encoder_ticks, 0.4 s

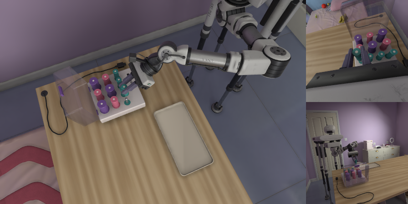R joints -63 108 81 116 107 48 -48, 833 -42 177, 76 -27 -60, -34 -94 -1, 22. Torso joints 554. Base. Camera 1021 330 959, -27 -29 -92, -73 68 0
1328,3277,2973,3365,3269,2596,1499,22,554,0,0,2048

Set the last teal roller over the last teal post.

1330,3266,2987,3366,3289,2591,1493,0,554,0,0,2048
